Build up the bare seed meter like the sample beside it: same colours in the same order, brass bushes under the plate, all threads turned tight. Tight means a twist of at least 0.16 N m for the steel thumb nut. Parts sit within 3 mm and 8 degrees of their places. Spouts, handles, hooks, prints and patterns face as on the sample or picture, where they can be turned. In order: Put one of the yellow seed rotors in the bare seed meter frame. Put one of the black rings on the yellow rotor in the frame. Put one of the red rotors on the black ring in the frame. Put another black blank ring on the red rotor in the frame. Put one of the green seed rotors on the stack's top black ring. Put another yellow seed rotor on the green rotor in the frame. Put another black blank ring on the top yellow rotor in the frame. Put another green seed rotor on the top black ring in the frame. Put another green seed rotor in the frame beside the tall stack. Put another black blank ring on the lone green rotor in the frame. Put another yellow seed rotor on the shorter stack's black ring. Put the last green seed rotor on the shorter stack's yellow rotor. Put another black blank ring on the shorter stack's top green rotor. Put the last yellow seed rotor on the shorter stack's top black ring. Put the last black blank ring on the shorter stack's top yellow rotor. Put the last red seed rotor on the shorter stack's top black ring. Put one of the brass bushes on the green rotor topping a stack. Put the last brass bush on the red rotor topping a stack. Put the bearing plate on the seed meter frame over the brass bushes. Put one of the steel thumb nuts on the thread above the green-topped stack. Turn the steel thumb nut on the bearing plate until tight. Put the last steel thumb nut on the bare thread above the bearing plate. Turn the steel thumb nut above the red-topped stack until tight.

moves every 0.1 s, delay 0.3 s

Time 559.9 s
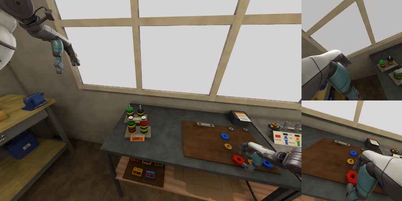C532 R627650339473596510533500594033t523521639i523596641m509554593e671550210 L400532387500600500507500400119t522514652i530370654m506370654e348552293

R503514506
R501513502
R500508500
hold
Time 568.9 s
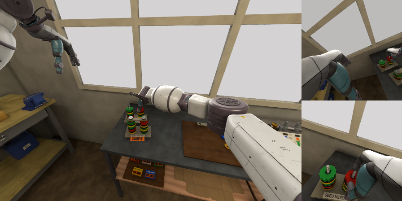C532 R478635440471596504522502597029t525524636i525592637m509556579e569562330 L400532387500600500507500400119t522514652i530370654m506370654e348552293

Ri499504506
Rm500499505
Rt500498500i499501500m500498509
Rt501497500m500499510
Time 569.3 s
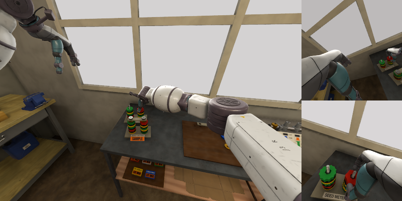C532 R478635440471596504522503597035t523521642i523596643m509556579e569562330 L400532387500600500507500400119t522514652i530370654m506370654e348552293

Rm500500508
Rm500500505
R500498500m500500504
R500491500
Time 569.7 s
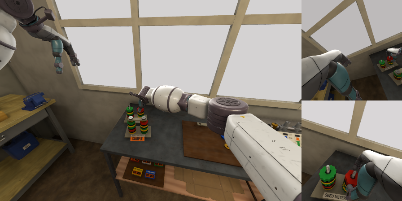C532 R478635440471596504522503597037t522519644i522598646m509554587e569562330 L400532387500600500507500400119t522514652i530370654m506370654e348552293

R501481500e503486501
R503466499e508478501
R508457495t501502497i501498497e515474500
R523463487500501500500t502505492i502495492e533479496
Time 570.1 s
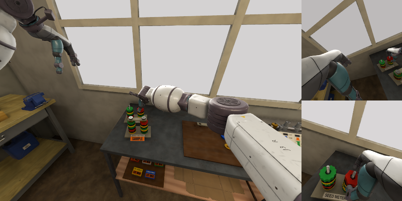C532 R478634440471596504522503597038t522517644i522599645m509554592e569562330 L400532387500600500507500400119t522514652i530370654m506370654e348552293

R541477479500502500500t502505492i502496492e549485490
R553491474500503500500t501504493i501496493e558492485
R555496473500503500500t500504496i501496496e558494481
R555502473499503500500t499502501i500498500e556497479
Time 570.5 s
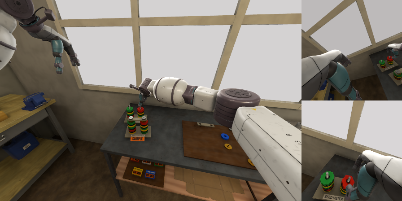C532 R482619438472596505523502597035t523520641i523596642m509554593e576553330 L400532387500600500507500400119t522514652i530370654m506370654e349552293

R553505473499503500500t500508500i501492498m500500497e553500477
R553507473499503500500t500500499i500499500m499500500e551501475
R552510473499502500500t501502499i501496498e548502473
R553515473499502500500t500498499i499503501m500500502e546504471
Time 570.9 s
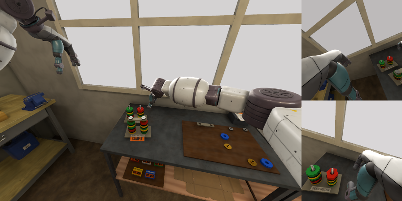C532 R502617427472596507527501596027t524525634i525591635m509554593e598550323 L400532387500600500507500400119t522514652i530370654m506370654e348552293

R553516473499503500500e544506470
R552517473499503500500e542506468
R551517474499503500500i500501500e540506467
R551516474500503500500e538504465
